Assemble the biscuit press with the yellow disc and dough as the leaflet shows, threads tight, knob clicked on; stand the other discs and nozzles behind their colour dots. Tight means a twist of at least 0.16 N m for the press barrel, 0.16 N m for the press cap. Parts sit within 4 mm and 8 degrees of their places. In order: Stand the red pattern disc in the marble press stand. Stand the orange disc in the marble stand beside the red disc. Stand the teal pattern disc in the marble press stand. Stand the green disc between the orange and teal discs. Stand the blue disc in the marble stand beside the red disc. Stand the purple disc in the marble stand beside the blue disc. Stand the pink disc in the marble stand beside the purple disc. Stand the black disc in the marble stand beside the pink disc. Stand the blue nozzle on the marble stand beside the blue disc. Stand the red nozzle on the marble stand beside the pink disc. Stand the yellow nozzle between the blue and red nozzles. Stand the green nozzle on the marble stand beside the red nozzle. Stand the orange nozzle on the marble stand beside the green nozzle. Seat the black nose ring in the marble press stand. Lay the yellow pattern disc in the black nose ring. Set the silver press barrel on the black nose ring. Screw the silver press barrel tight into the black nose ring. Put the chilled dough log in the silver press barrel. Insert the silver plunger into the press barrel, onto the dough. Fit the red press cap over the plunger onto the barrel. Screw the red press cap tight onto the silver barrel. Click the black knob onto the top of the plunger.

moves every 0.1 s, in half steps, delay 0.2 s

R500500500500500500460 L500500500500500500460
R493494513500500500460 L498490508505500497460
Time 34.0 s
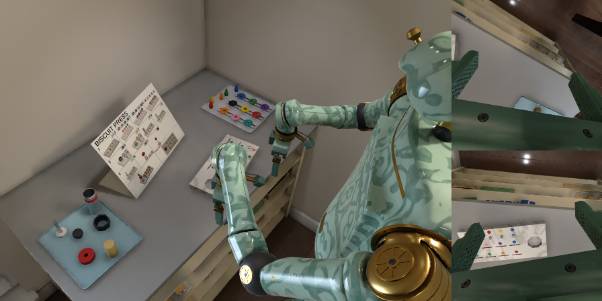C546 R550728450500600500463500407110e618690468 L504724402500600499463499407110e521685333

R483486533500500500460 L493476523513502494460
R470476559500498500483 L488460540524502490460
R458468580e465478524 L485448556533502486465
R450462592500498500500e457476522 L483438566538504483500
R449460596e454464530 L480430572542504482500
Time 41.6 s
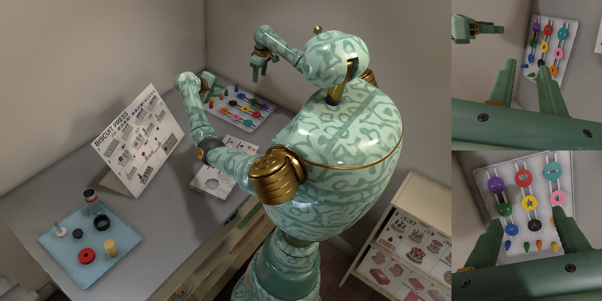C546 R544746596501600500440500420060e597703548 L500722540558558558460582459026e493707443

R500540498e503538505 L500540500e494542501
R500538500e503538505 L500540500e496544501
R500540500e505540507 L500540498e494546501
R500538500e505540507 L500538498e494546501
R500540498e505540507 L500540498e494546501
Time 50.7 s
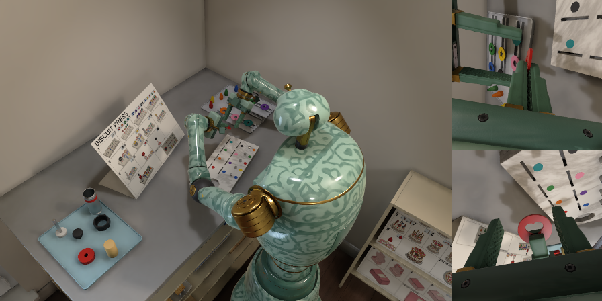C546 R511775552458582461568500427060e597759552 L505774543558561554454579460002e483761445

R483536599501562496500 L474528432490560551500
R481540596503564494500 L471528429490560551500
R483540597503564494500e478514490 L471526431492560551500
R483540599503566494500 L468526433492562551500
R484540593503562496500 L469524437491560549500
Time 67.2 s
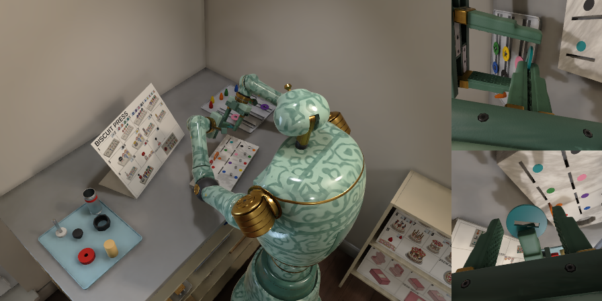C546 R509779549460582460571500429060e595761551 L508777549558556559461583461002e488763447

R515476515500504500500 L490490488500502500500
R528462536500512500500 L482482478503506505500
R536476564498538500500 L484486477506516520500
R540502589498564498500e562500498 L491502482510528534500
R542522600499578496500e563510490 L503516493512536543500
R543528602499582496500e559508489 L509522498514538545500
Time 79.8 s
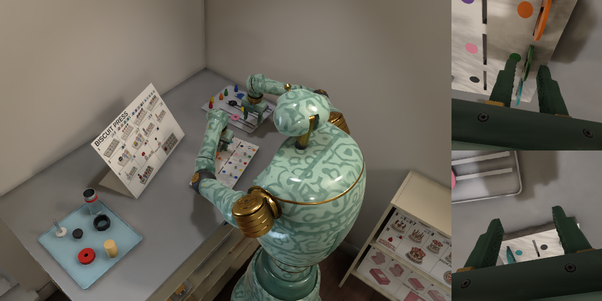C546 R537781563498600501583502444060e608746558 L502793532512597522411500546026e485756450

R507498603510586520500 L511452498492468460500e493490503
R500498596512588523500 L511456498490464455500
R492500584512588523500 L513456498488464455500
R484498572510588522500 L512454500490464455500
R476498561510588522500 L510454500490464455500
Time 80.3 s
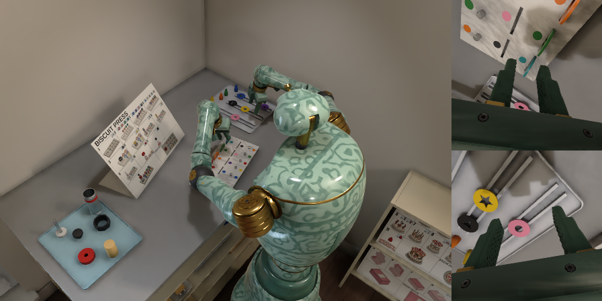C546 R539782588486598515524518404060e613747557 L504780532535591522407530523026e483751451

R465498544512588521500e456516498 L510456500490464455500
R455498530512588521500e442520497 L510454502490464455500
R446498514512588521500 L508456502490466455500
R437498500512588523500 L508460502492468460500
R427498486512588523500 L506466501492474466500
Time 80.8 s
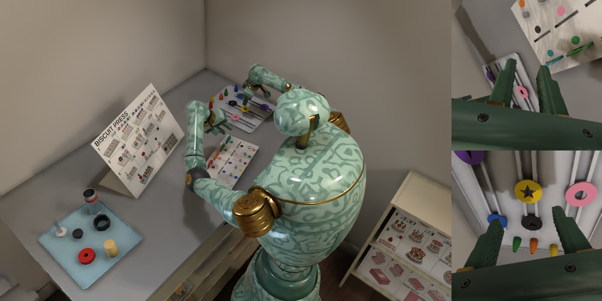C546 R532782603487593535445523419060e604750557 L507768533560574530425565489026e480752448

R420498472510588522500 L504472501495480475500
R413498463510586520500 L502484500497488485500
R413498457511580518500
R419498454509570516500 L502498500500500498500
R433498457508558514500
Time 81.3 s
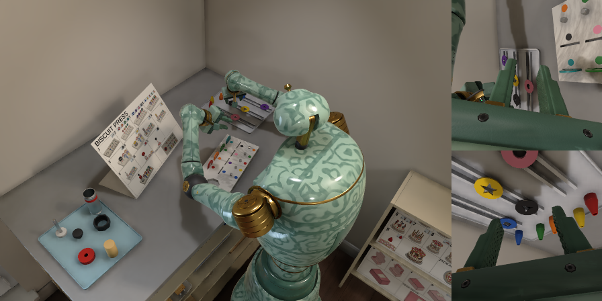C546 R513782599503588547402511486060e578752553 L508760533570558541449581471026e478756445

R453498469506538511500
R479498484505516505500 L500498498
hold
R500498498500500500500
hold
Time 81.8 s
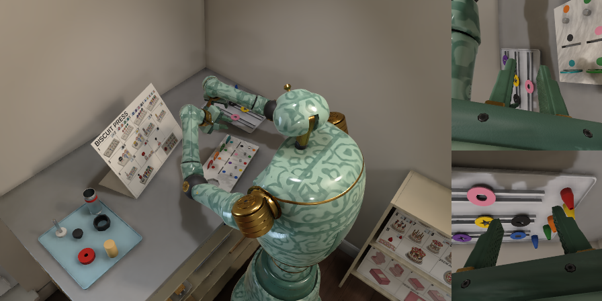C546 R498782591515587548405500530060e558749543 L508760533571558541450582471026e478756445

hold
B500499504
B499495516
B498490533
B497485549
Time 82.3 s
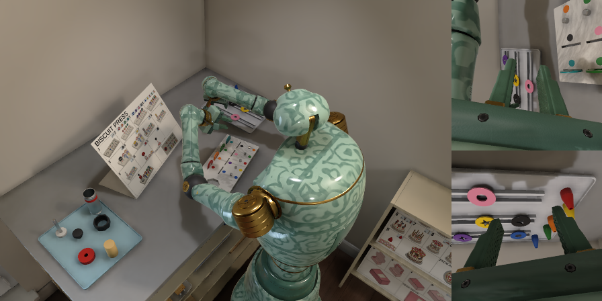C546 R498782591515587548405500530060e557749543 L508760533571558541450582471026e478756444

B497482560
B497480567
B496479567
B496480564
B497483556
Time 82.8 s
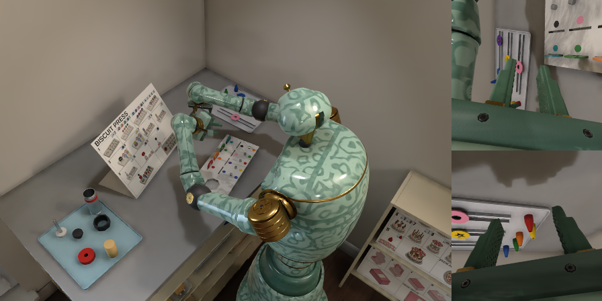C546 R476782579506587550401500512060e542749543 L496760525562558553456582462026e482756432

B498488542
B499493524
hold
hold
hold
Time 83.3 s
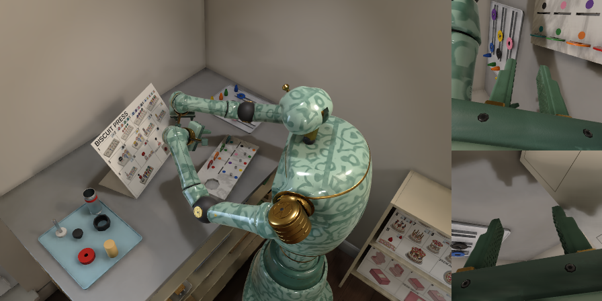C546 R456782565498587550400500495060e528749541 L486760515552558563464582455026e489756421

hold
R521500518500506500500
R545504541500512500500
R567508566500518500500
R582508579500522500500
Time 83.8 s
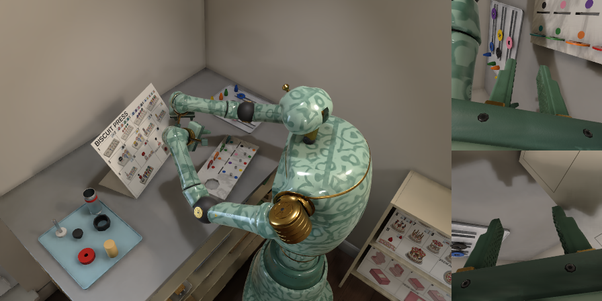C546 R457782566498587550400500496060e529750542 L486760514552558563464582455026e489756421

R590508585500524500500e561520553
R591508587500526500500e562512551
R593510589500526500500e562508549
R593510589500526498500
R591510587500526498500
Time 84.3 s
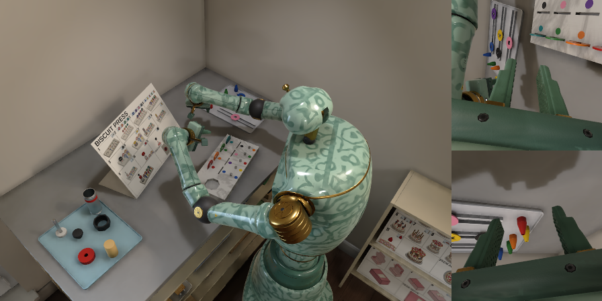C546 R478784586507587549401500515060e544755554 L486760515552558563464582455026e489756421

R589508587500524500500
R592508585500524500500
R592508585500526500500
R592508585500526500500
R590508585500524500500
